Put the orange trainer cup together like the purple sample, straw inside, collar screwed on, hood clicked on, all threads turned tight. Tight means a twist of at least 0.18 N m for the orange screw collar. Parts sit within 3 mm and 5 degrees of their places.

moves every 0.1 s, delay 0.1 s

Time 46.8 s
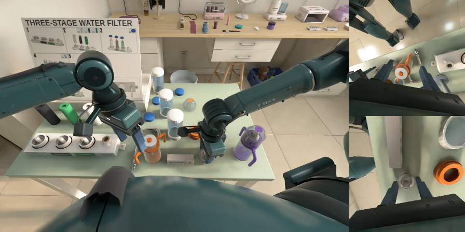C550 R526628316500600500478500597046e592540323 L469596307521596481414527543069e394550277 E481550

R500500500 L499501495484476488500
L499501496484476488500
L499501496484476488500
L499500497483476488500
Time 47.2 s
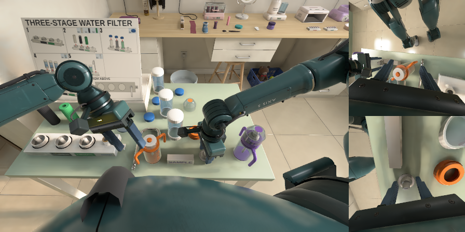C550 R526628316500600500478500598046e592540323 L469597305550582471414551495069e388558268 E481550

L499500498483476488500
L499500498484476488500e486511475
L499500498484476488500
L499500499484476488500
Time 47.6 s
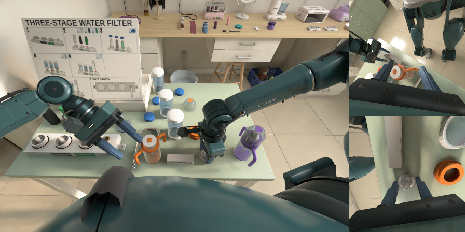C550 R526629316500600500478500598046e592540323 L468597304571566475431559457069e382563257 E481550

L498500500484476488500
L498499500484476488500
L497500500484476488500
L497500501484476488500
